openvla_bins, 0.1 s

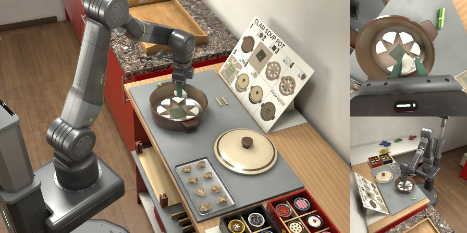R 23 -100 1714, -2 74 67, 27 -64 71, 35. Base. Camera 1179, 2 -74 -67

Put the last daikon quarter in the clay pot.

126 147 120 129 117 118 77 128 128 128
